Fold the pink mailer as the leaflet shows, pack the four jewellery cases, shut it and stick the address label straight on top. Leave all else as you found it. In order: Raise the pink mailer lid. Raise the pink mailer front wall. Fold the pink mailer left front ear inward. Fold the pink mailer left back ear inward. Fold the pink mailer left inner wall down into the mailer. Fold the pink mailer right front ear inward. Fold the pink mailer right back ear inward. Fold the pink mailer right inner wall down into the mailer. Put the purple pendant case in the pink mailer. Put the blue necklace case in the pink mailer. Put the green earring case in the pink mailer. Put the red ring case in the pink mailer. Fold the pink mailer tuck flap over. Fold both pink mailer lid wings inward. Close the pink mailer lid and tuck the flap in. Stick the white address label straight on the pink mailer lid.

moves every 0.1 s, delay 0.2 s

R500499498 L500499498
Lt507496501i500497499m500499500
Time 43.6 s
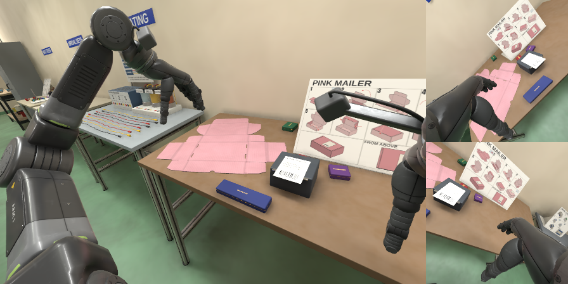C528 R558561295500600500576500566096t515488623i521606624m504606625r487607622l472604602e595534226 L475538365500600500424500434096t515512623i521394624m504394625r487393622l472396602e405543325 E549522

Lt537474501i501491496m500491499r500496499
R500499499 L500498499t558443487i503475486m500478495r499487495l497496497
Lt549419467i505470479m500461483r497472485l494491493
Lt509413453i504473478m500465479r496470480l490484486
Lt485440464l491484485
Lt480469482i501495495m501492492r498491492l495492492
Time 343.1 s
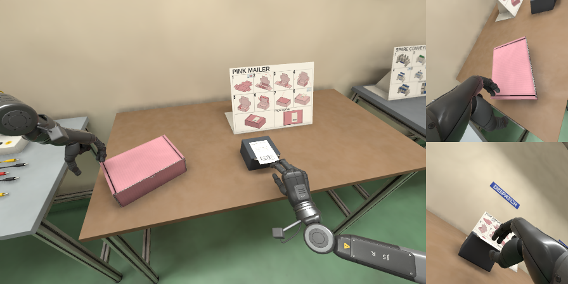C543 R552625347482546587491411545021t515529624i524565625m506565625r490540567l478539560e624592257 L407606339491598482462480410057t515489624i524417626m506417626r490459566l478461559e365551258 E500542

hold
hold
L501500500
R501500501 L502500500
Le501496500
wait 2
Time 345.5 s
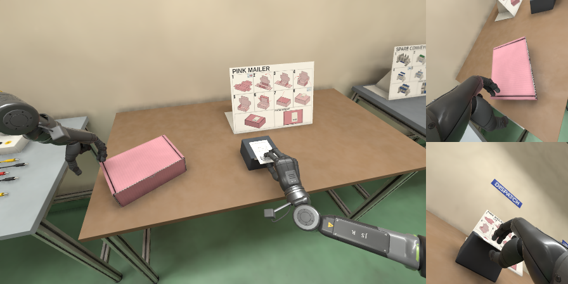C543 R550626360482546587491411545020t515530624i524564625m506564625r490540567l478539560e620596264 L407606339491598481462479410057t515489624i524417626m506417626r490459566l478461559e365549258 E500542

Ri500495500m500496500
Rt500504500i500495500m500496500
Rt500504500i500495500m500496500
Rt500504500i500495500m500496500
Rt500504500i500498500m500496500
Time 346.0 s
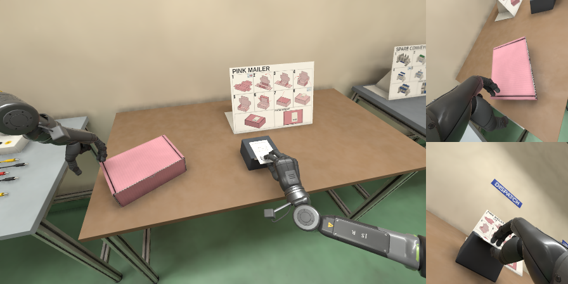C543 R550626360482546587491411546006t515536624i524556625m506558625r490540567l478539560e620596264 L407606339491598481462479410057t515489624i524417626m506417626r490459566l478461559e365549258 E500542

Rt500499500i500500499m500495500
Rt500506498i499495498m500498499r500500499l501501499
Rt501513495i498492497m500496497r500500497l501500497
R500500500t502519493i498491497m500494496l501500497
Rt502516494i497491497m500493496r500500497l501500497
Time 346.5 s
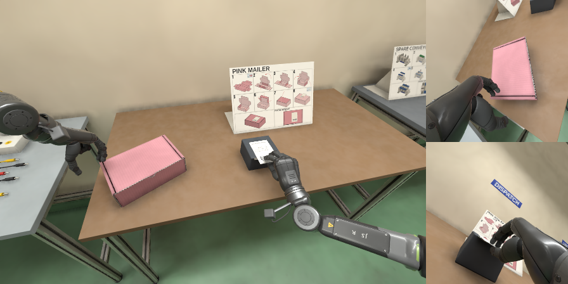C543 R550626360482546587491411545002t515537625i524554625m506554626r490540566l479539560e620596264 L407606339491598481462479410057t515489624i524417626m506417626r490459566l478461559e365549258 E500542

R500500500499499500500r500500497l501500497
R500499499i497490496m499492496r500500497
R501497497r500500497l500500498
R501494495m499493496r500500497l500500498
R502490490l500501498
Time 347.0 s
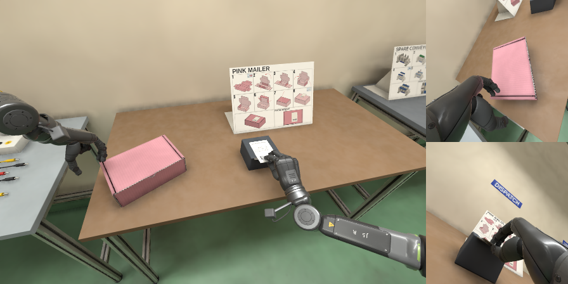C543 R550625360481546587490411545000t515541624i523553626m507553625r490540561l479539555e620595264 L407606339491598481462479410057t515489624i524417626m506417626r490459566l478461559e365549258 E500542

R503484484r500501497l500501498
R505477481
R505469481
R500463482i499492497m499494497r500501499l500501499
R492459485500499500500e510481497
